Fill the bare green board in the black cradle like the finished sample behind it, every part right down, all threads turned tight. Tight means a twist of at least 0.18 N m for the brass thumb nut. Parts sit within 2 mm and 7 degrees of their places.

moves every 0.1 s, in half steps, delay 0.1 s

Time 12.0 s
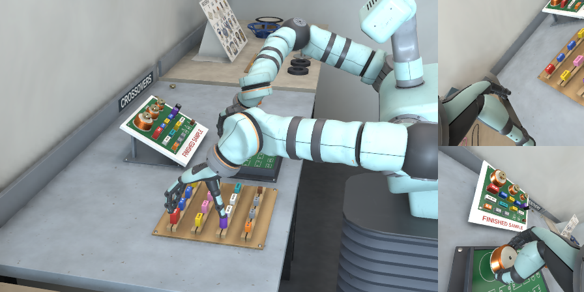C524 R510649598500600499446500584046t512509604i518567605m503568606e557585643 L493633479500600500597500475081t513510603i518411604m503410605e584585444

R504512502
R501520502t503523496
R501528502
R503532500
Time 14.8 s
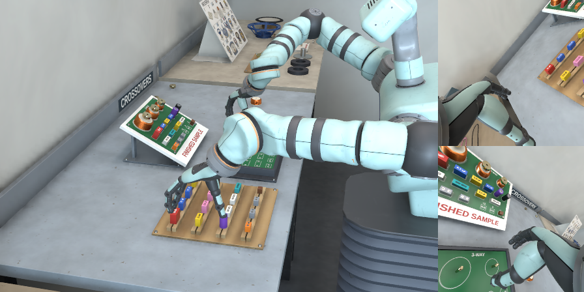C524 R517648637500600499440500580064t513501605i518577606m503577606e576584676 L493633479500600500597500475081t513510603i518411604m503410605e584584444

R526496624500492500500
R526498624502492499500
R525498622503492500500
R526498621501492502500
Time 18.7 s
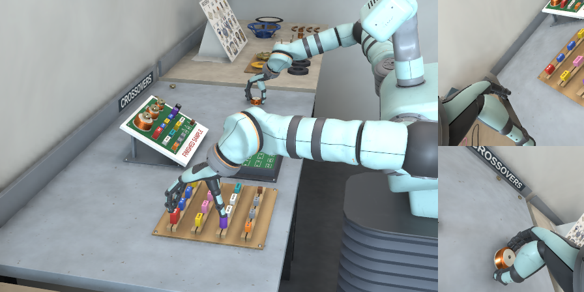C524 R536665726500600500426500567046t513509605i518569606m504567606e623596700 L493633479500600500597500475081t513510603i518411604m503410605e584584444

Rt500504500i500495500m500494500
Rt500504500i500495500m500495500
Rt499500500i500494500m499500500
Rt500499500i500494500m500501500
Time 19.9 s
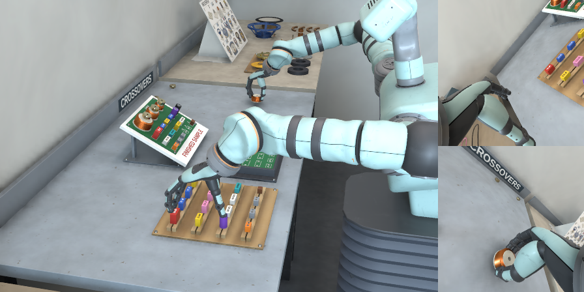C524 R536660726500600500426500567035t513513605i517560605m503561605e624595700 L493633479500600500597500475081t513510603i518411604m503410605e584584444

R491444441t501518496i500488497m501493498
R483462408t501521496i500487497e485484495
R479480391t501522495m501492498
R479490385
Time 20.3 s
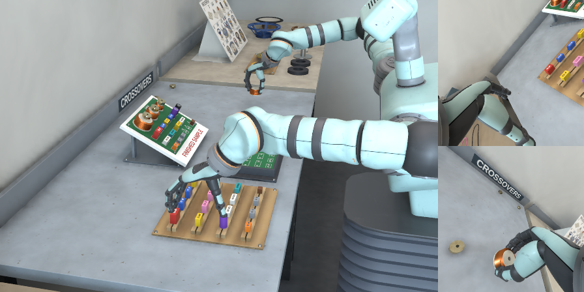C524 R532650708500600500426500567034t513514605i518559605m503561605e623591699 L493633479500600500597500475081t513510603i518411604m503410605e584584444

R478496384i499487496
R479496385
R480498387
R479498385
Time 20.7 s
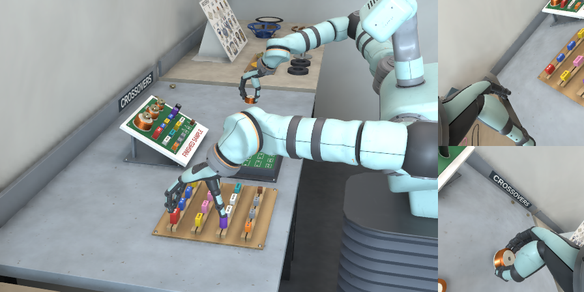C524 R527650686500600500426500567034t513514605i518559605m503561605e615590698 L493633479500600500597500475081t513510603i518411604m503410605e584584444

R479496385e422488475
R479496385e416484465
R479496385
R480498387
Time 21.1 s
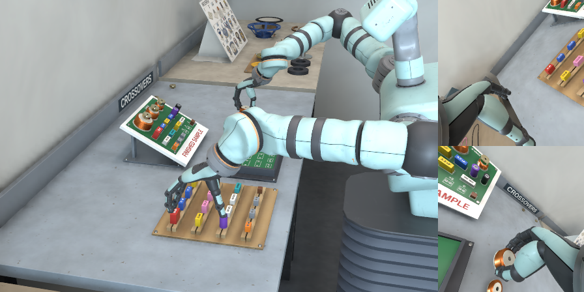C524 R522650657500600500426500567034t513514605i518559605m503561605e594587690 L493633479500600500597500475081t513510603i518411604m503410605e584584444

R480496387
R480496390
R481496394
R484496403
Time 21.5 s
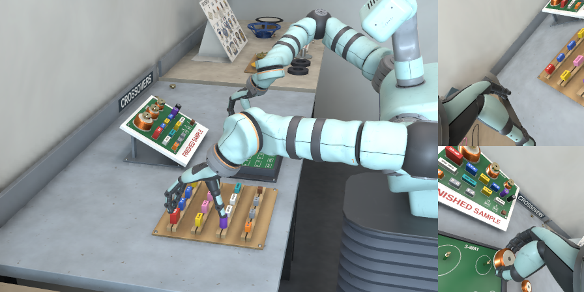C524 R517650636500600500426500567034t513514605i518559605m503561605e580586680 L493633479500600500597500475081t513510603i518411604m503410605e584584444

R487498421
R491496438
R494496457
R498498473
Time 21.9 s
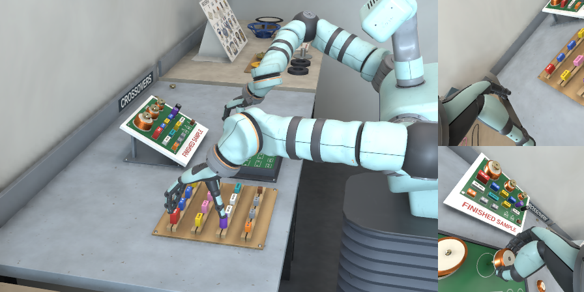C524 R514650619500600500426500567034t513514605i518559605m503561605e568585667 L493633479500600500597500475081t513510603i518411604m503410605e584584444

R501498489
hold
hold
hold
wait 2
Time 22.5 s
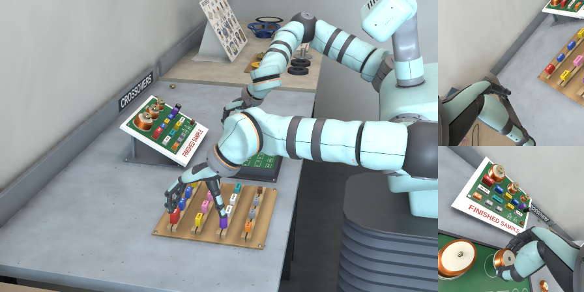C524 R514650617500600500426500567034t513514605i518559605m503561605e566585664 L493633479500600500597500475081t513510603i518411604m503410605e584584444

R503498503
hold
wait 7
R501496502503500495500
R501498502506500492500
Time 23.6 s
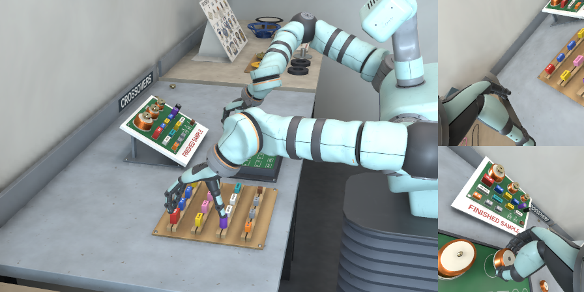C524 R514650617501600500426500567034t513514605i518559605m503561605e566585663 L493633479500600500597500475081t513510603i518411604m503410605e584584444

R501498502
R501498502502500499500
R503500503
R503504503
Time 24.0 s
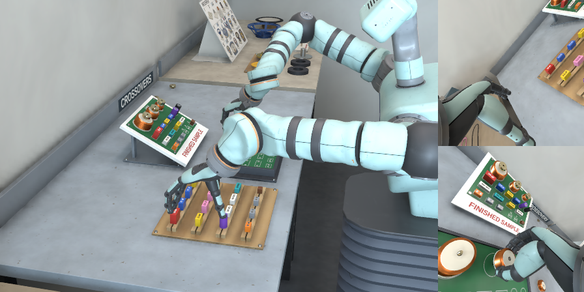C524 R513651617504600503426501567034t513514605i518559605m503561605e565585662 L493633479500600500597500475081t513510603i518411604m503410605e584584444

R501512502
R503518500
R503524500
R503526500
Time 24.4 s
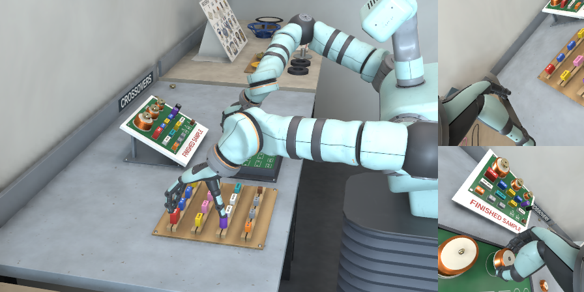C524 R513655617504600503426501567034t513514605i518559605m503561605e564587662 L493633479500600500597500475081t513510603i518411604m503410605e584584444

R503518503
R503510503
R503504500
hold
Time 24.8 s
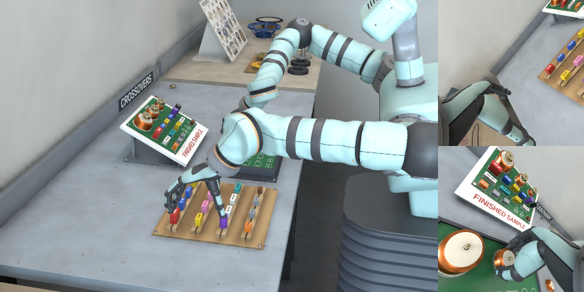C524 R513659617504600503426501567034t513514605i518559605m503561605e563589662 L493633479500600500597500475081t513510603i518411604m503410605e584584444

hold
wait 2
R503496503t501511499i499494499m500496499
Rt500501500i500500501m500499500
Rt500499500i500501500m500501500
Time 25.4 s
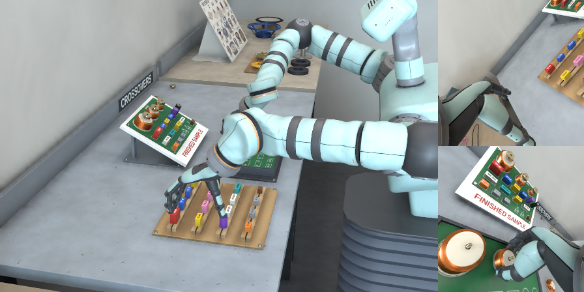C524 R513659617504600503426501567035t513513605i518560605m503561605e563589662 L493633479500600500597500475081t513510603i518411604m503410605e584584444

Rt500499500i500501500m500502500
R501496502t500499500i500502500m500503500
R501494502t500498500i500503500m500503500
R503484500t500493500i500509500m500509500
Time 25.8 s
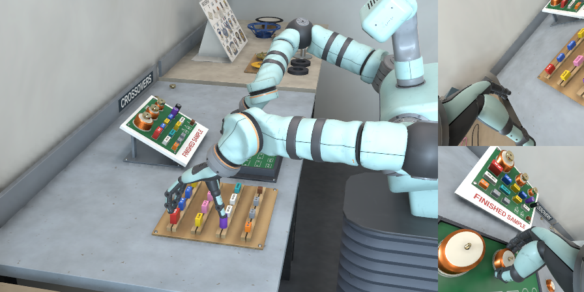C524 R513659617504600503426501567040t513511605i518562606m503564606e563589662 L493633479500600500597500475081t513510603i518411604m503410605e584584444

R504470502t500495500
R503450503498500501500t500498500i500507500m500506500
R503432503497500505500
R504430502495500507500e518476511
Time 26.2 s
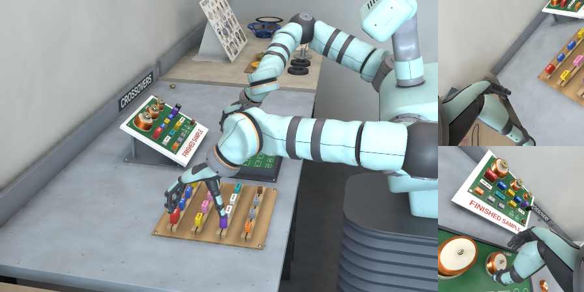C524 R513651617503600502426501567052t513506605i518570606m503571606e565585662 L493633479500600500597500475081t513510603i518411604m503410605e584584444

R504436502495500504500
R501452502
R503468500
R503482500
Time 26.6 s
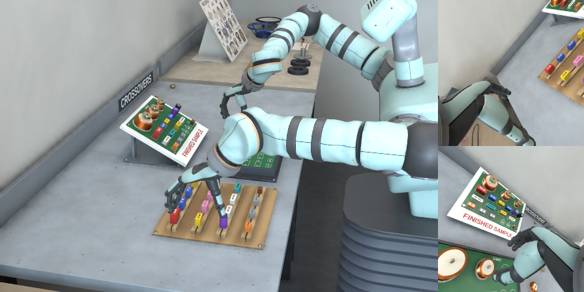C524 R513639617500600500426500567052t513507605i518571606m503571606e569580664 L493633479500600500597500475081t513510603i518411604m503410605e584584444

hold
hold
hold
B499500505
B495499519
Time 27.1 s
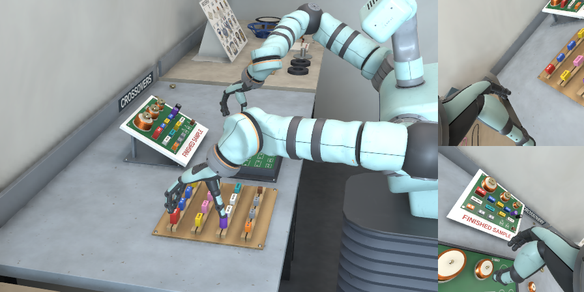C524 R513638617500600500426500567052t513507605i518571606m503571606e569579664 L493633479500600500597500475081t513510603i518411604m503410605e584584444

B491498536
B488498549
B486498555
R503496500 B487498552
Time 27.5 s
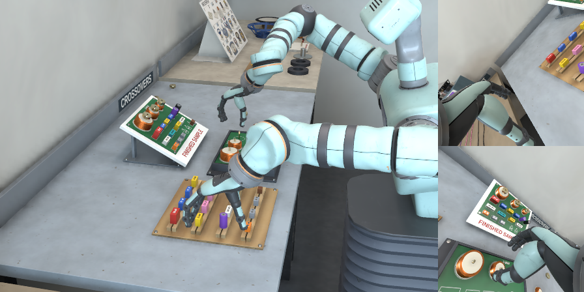C524 R512638602500600500418500558052t513507605i518571606m503571606e561579653 L509633462500600500599500486081t513510603i518411604m503410605e607584438

B490498541
B494499524
hold
hold
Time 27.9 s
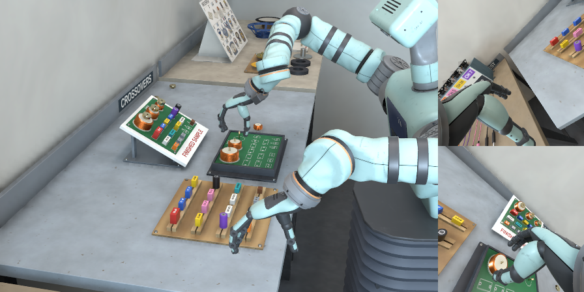C524 R513638588500600500413500549052t513507605i518571606m503571606e557579647 L524633449500600500600500496081t513510603i518411604m503410605e619585436

hold
hold
hold
hold
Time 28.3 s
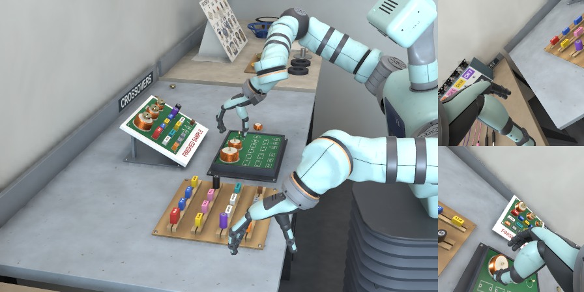C524 R512638588501600500413500549052t513507605i518571606m503571606e557579647 L523633449500600500600500497081t513510603i518411604m503410605e619584436

hold
hold
R503500516t500502500i500498500m500497500
R506500534t500505500i500495500m500495500
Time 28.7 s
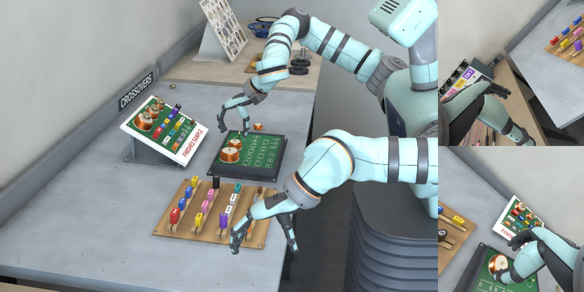C524 R513638588500600500413500549052t513507605i518571606m503571606e557579647 L523633449500600500600500497081t513510603i518411604m503410605e619584436

R509504559m500495500
R510508581t499504500
R510510603t500503500i500498500
R512512617t500509499i499494499m500496499
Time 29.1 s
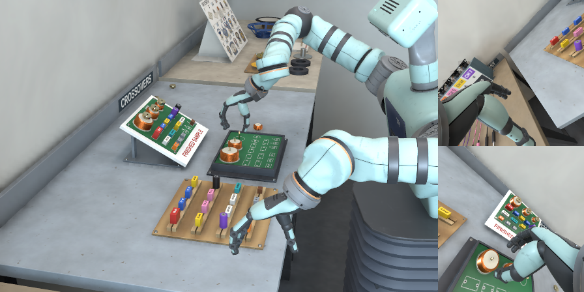C524 R514639600500600500413500549043t513511605i518567606m503567606e562580657 L523633449500600500600500496081t513510603i518411604m503410605e619584436

R515512623500498500500t500501500i500498500m500499500
R516512622i500501500
R515512620m500501500
R513512621502498499500i500502500
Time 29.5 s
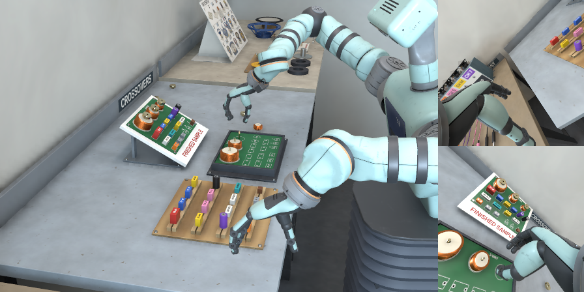C524 R517643626500600499412500548037t513515605i518564605m503565605e577584677 L523633449500600500600500496081t513510603i518411604m503410605e619584436

R513512621
R513514621
R513514621
R513512621501498502500
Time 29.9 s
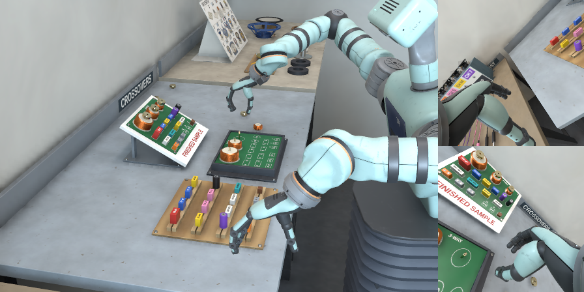C524 R519646653501600500412501547040t513513605i518566605m503565605e597588690 L523633449500600500600500496081t513510603i518411604m503410605e619584436

R513512621
R514514619
R514518613500500500500
R513524600
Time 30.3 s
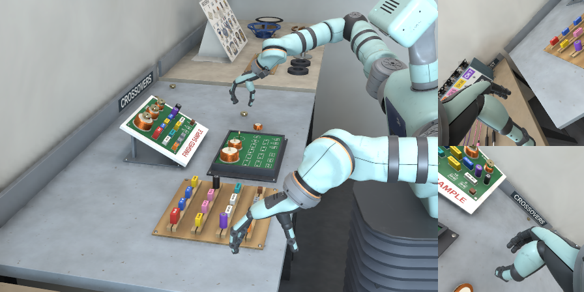C524 R522650682500600500411500546040t513513605i518566605m503565605e614591695 L523633449500600500600500496081t513510603i518411604m503410605e619585436

R510534571
R504542541
R503538519
R503528503
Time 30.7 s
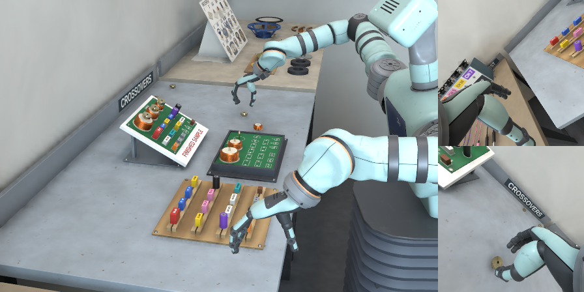C524 R524659696500600500411501546040t513513605i518566605m503565605e615592695 L523633449500600500600500497081t513510603i518411604m503410605e619585435

R502514499
hold
hold
hold
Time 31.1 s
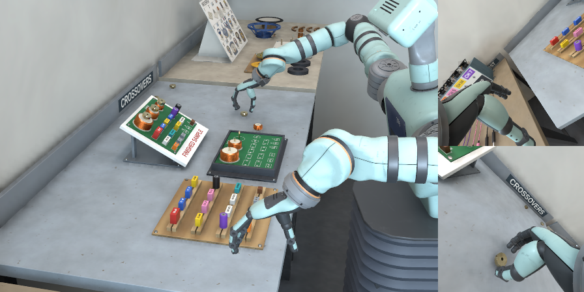C524 R524662696500600500411500546040t513513605i518566605m503565605e615593695 L523633449500600500600500497081t513510603i518411604m503410605e619585436

hold
hold
R502496499
hold
R502496499
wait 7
R503506497t500503500i500498500m500498500
R503514497500498500500t500506500i500495500m500495500
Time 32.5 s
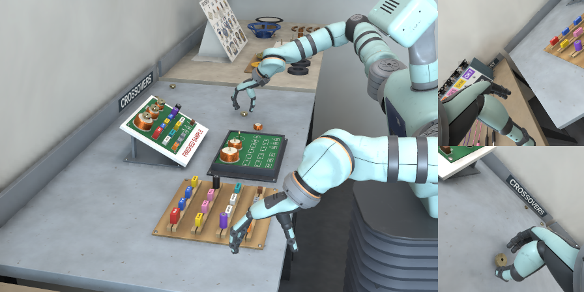C524 R524662696500600500411500546039t513513605i518565605m503565605e614593695 L523633449500600500600500497081t513510603i518411604m503410605e619585436

R503514497i500495500
R503512500t500506500i500495500m500495500
R503506500t500505500i500495500m500495500
Rt500505500i500495500m500495500
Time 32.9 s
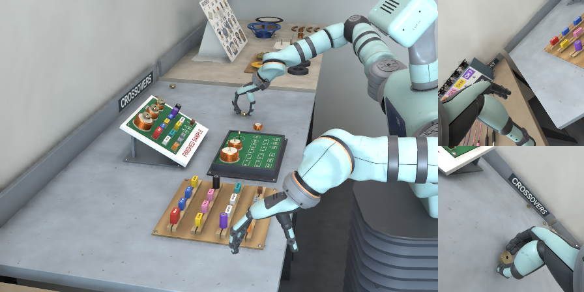C524 R524665696500600500411500545027t513520605i518559605m503559605e614593695 L523633449500600500600500496081t513510603i518411604m503410605e619585436

Rt500505500i500495500m500495500
Rt500505500i500495500m500495500
Rt500500499i500499500m500495500
Rt500508498i500496499m500498499
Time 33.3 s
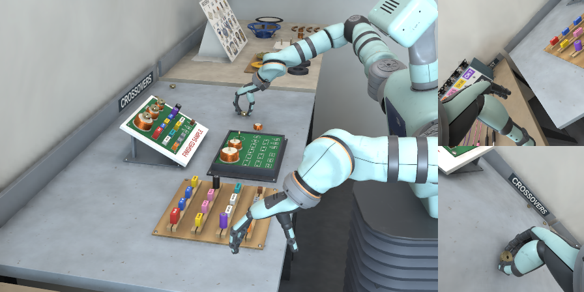C524 R524665696500600500411500545020t513522605i518556606m503555606e614593695 L523633449500600500600500497081t513510603i518411604m503410605e619585436

Rt501515495i499492497m500497498
Rt502522493i499488496m500496497
R502484499t502520493m500494497
R502468499t502519494
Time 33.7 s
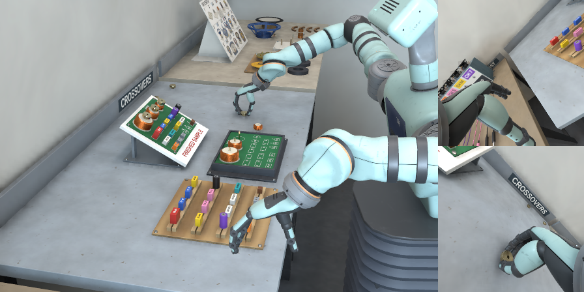C524 R524665696500600500411500545018t513525604i517555605m503555605e614593695 L523633449500600500600500497081t513510603i518411604m503410605e619585436

R501448492i500488496
R500434476m501494498
R494442441
R488462407
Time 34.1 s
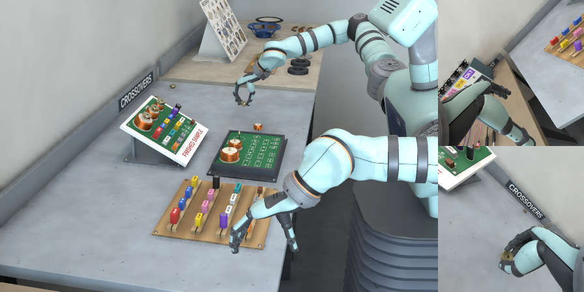C524 R523653689500600500411500545017t513525604i518555605m503555605e615592695 L523633449500600500600500497081t513510603i518411604m503410605e619584436

R486480390
R485490386e438492487
R485494386e428488481
R485494386
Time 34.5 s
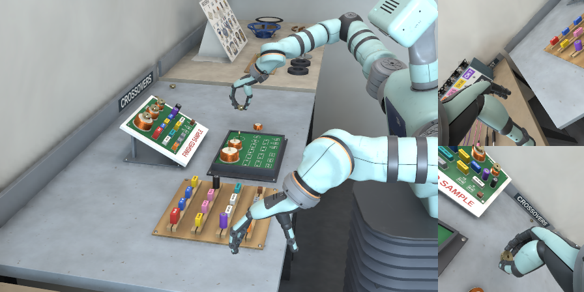C524 R520650668500600500411500545017t513525604i518555605m503555605e607591694 L523633449500600500600500497081t513510603i518411604m503410605e619584435

R486496384
R486496384
R485494386
R486494387e410490440
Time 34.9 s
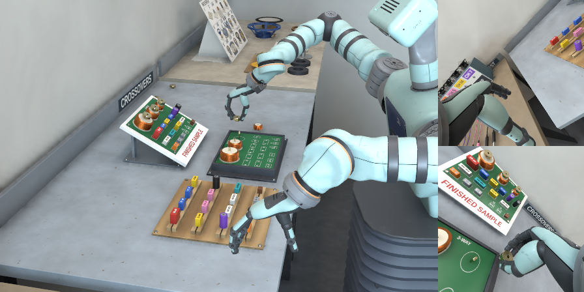C524 R516650639500600500411500545017t513525604i518555605m503555605e584589684 L523633449500600500600500497081t513510603i518411604m503410605e619584436

R486494387e412488431
R486494387e418490425
R487494394
R489496406
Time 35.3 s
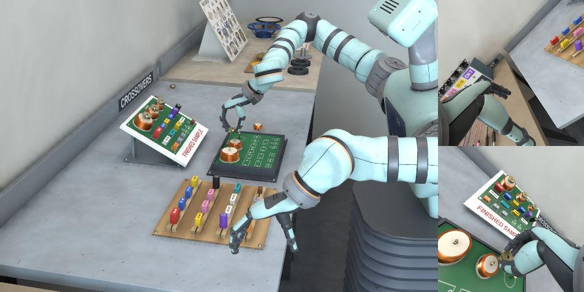C524 R512650617500600500411500545017t513525604i518555605m503555605e570586673 L523633449500600500600500497081t513510603i518411604m503410605e619584436

R491494420
R494496439
R497496457
R499496472
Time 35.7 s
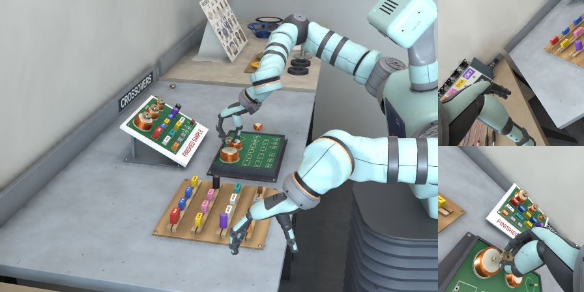C524 R510649600501600500411500545017t513525604i518555605m503555605e559585656 L523633449500600500600500497081t513510603i518411604m503410605e619585436

R499498487
hold
hold
hold
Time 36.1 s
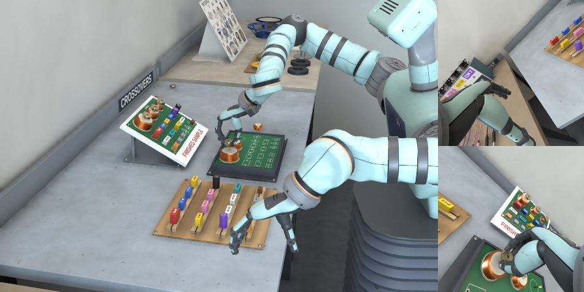C524 R510649598500600500411500545017t513525604i518555605m503555605e558585655 L523633449500600500600500497081t513510603i518411604m503410605e619585436

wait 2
R503496503
R502496506
hold
R503498503
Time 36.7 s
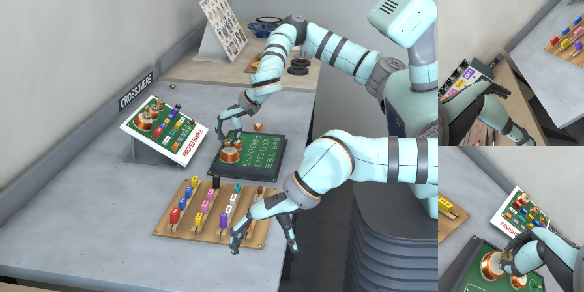C524 R510649598500600500411500545017t513525604i518555605m503555605e558585655 L523633449500600500600500497081t513510603i518411604m503410605e619585436

hold
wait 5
R506500500500500503500
R507504499
R506504500500500503500
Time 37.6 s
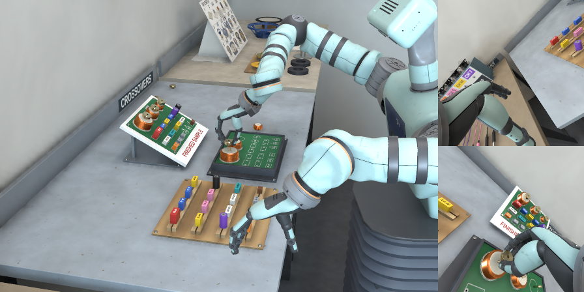C524 R510650598499600500411499545017t513525604i518555605m503555605e558586655 L523633449500600500600500497081t513510603i518411604m503410605e619585436

R503502503
R503502503
R503504503
R501506502
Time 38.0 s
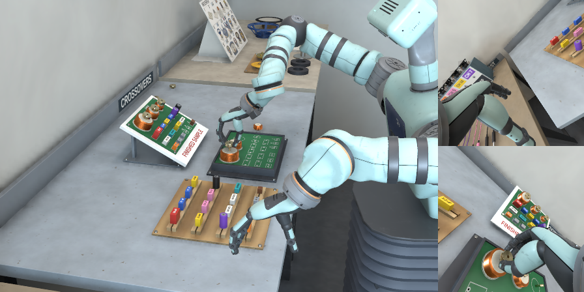C524 R510651598498600500411498545017t513525604i518555605m503555605e558586655 L523633449500600500600500497081t513510603i518411604m503410605e619585436

R501508502
hold
Rt502518494i498488496
hold
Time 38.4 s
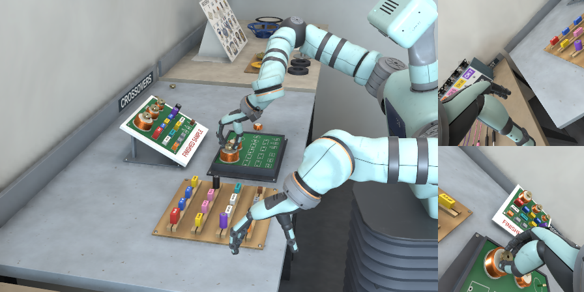C524 R510653598498600500411498545017t513525604i519555605m503555605e557587655 L523633449500600500600500497081t513510603i518411604m503410605e619585436

Rm501494498
hold
hold
R501498502500542500500
R500498503500584500500
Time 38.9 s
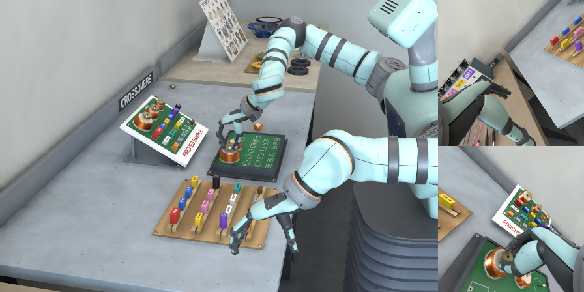C524 R510653598498600500411498545018t513525604i517555605m504555605e557587655 L523633449500600500600500496081t513510603i518411604m503410605e619585436

R500498503500600500500
R501498504500606500500
R501498504502608499500
R504498505503608500500
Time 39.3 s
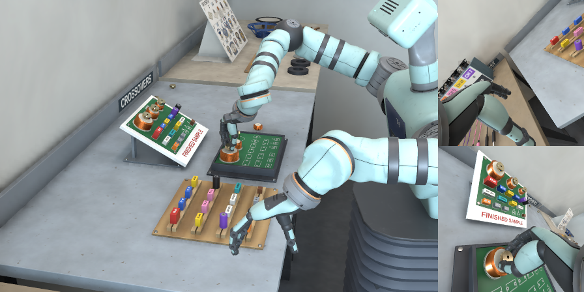C524 R510653598499600501472499596018t513524604i517554605m504554605e550587636 L523633449500600500600500497081t513510603i518411604m503410605e619585436

R504498505501608502500e483532451
R504500505500608500500e487530458
R505500503500606500500
R504498502500606500500e492528478
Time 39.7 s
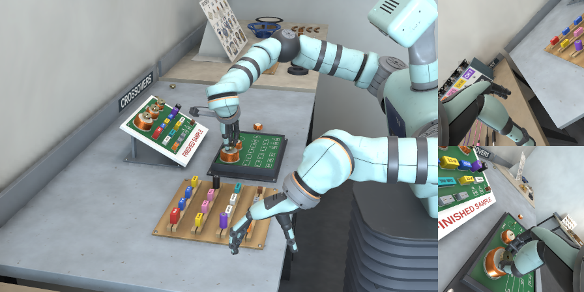C524 R510653599501600502552498585018t513524604i517554605m504554605e548592627 L523633449500600500600500497081t513510603i518411604m503410605e619584436

R504498502500608500500e495526494
R504498502500606500500
R503498500500606500500
R504500502500606500500
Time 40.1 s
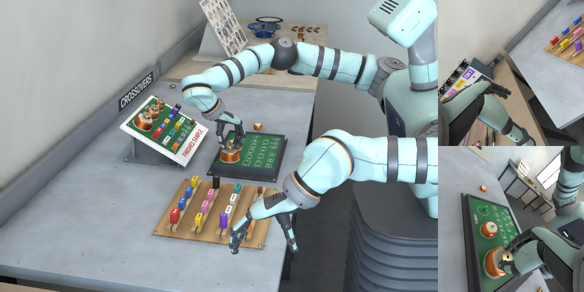C524 R510653598502600501598498520018t514524604i517555605m504554605e547600632 L523633449500600500600500496081t513510603i518411604m503410605e620584436

R504500502500606500500
R503500500500608500500
R503498500501604502500
R503498500498594501500t499519494i500488496m500495498e531574574
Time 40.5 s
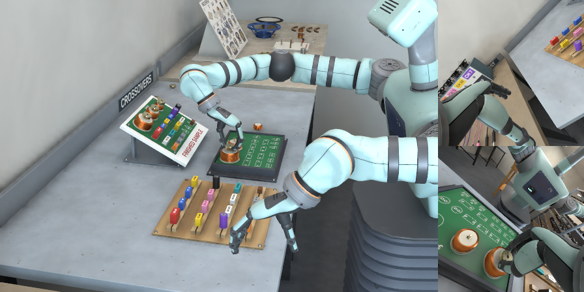C524 R510653598502600500588498452018t514524604i517555605m504554605e549610645 L523633449500600500600500497081t513510603i518411604m503410605e620584436

R502498499498558501500
R502498499498522501500
R502498499
hold
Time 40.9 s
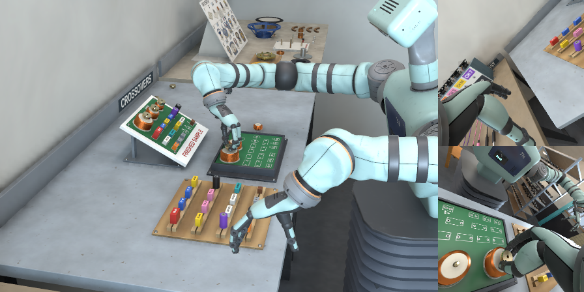C524 R511653599502600499557498418018t513524604i518554605m504554605e553620656 L523633449500600500600500497081t513510603i518411604m503410605e619584436

Rt501514496i499491498m500496499
R502498499500502500500t500505499i500497500m500499500
R502498499501504502500t500499500i500501500m500501500
Rt500499500m500501500
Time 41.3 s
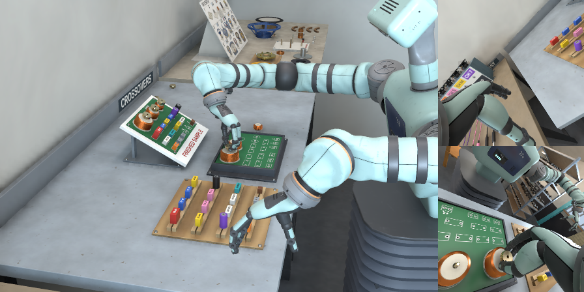C524 R511653599502600498556498417018t513524605i518555605m504555605e554621657 L523633449500600500600500496081t513510603i518411604m503410605e619584436

Rt500499500i500502500m500502500
Rt500498500i500502500m500503500
R501498502500492500500t500497500i500504500m500504500
R504498502500460500500t500497500
